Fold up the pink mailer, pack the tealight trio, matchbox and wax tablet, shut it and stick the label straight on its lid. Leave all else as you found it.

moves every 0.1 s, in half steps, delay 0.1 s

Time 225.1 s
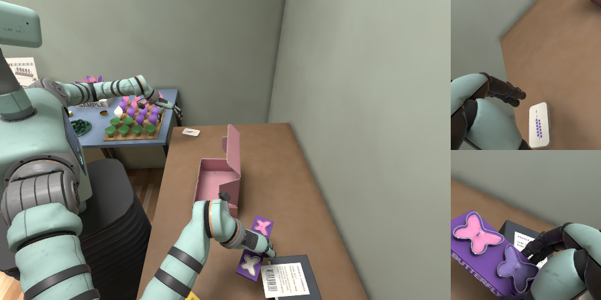C543 R517640313507598519594500466048t513510604i518571606m503571605e449607251 L433643464500600499402500479081t513511603i518411604m504410605e341616483

R512496527503494499500 B500503484
R512496527500492500500 B500504483
R513496530500492500500 B500504482
R514496534500492500500t501516498i499489499 B500504481
R514496534500492500500 B500504480
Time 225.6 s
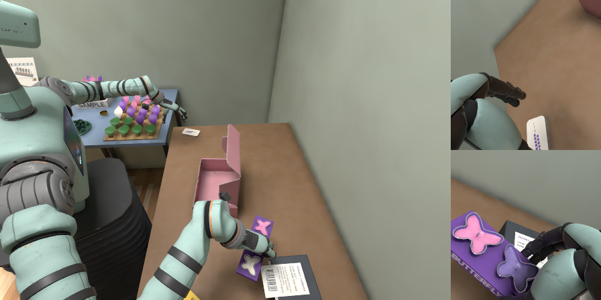C543 R517640313507598519594500466048t513510604i518571606m503571605e447608253 L439643461500600499401500486081t513511603i518411604m504410605e349616487

R515496535501492498500 B500504480
R515496535501492498500 B500504479
R516496538500490500500 B500505478
R516496538500490500500 B500505477
R516496539501490498500 B499505477
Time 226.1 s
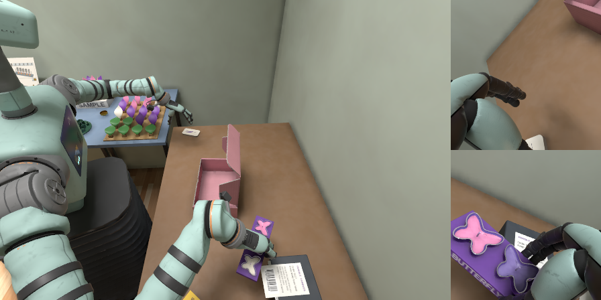C543 R517640313507598519594500466048t513510604i517571606m503571605e445611256 L446643457500600499400500494081t513511603i518411604m504410605e359616490

R517496540501490498500 B499505477
R517494540501492498500 B500505477
R517496540502492501500 B500505476
R518498543502490501500 B500505476
R518496543501490498500 B500505476
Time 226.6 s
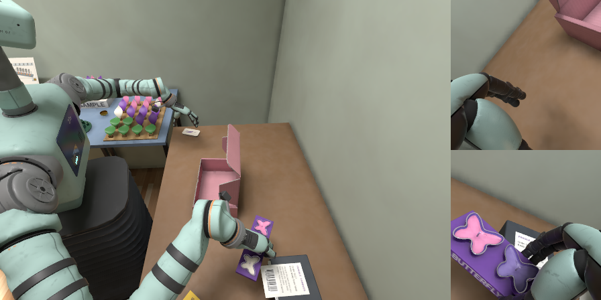C543 R517640313507598520594501466048t513510604i517571606m503571605e442615259 L453643452500600499400500503081t513511603i518411604m504410605e369616493

R518496543501490498500 B500505476
R517496540500490500500 B500506476
R517494540500490500500 B500506476
R517496542501490498500 B500505476
R517496540501490498500 B500505476
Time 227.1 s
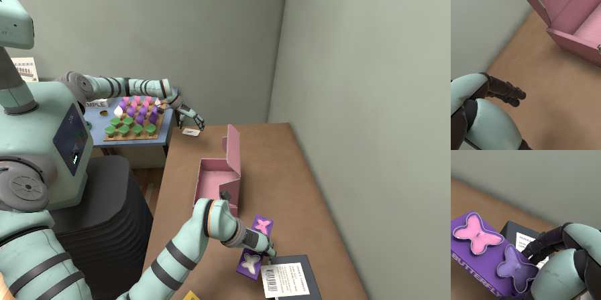C543 R517640314507598520594500466048t513510604i517571606m503571605e438617263 L460643447500600499401500513081t513511603i518411604m504410605e380615495

R516496538501490498500 B500505477
R516496538501490498500 B500504478
R516496538500492500500 B500504478
R515496537500492500500 B500505478
R515496535500492500500 B500505479
